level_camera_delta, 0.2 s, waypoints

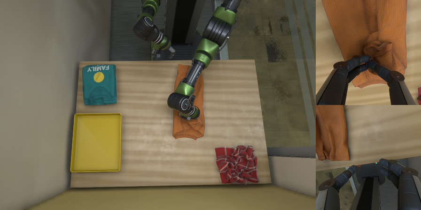R 44 1001 502, 13 98 -12, -98 14 10, 51, tips 0 -34 146, 12 33 147, -12 33 147. L 165 1050 179, 0 100 0, 95 0 -31, 0, tips 0 5 142, 12 -7 144, -12 -7 144. Base. Camera 1093, 1 97 22, 100 -1 0

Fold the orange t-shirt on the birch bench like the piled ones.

R500500500500500500501t500500500i500500500m500500500 L499491497498501502500t500484491i500512494m500512494 B500500500
